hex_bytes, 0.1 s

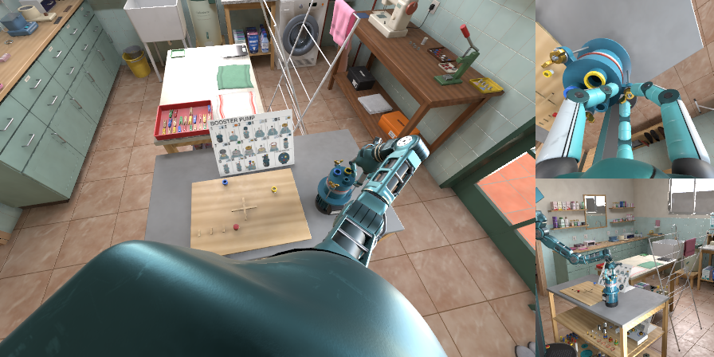R 347 653 422, 0 100 0, 56 0 -83, 24, tips 0 -20 153, 17 10 153, -18 11 153. Base. Head 34 57. Camera 934, 0 84 54, 100 0 0

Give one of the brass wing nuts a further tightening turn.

8068058008027FF8EDD8280080080080D81080980D7FA7F7800800800800800
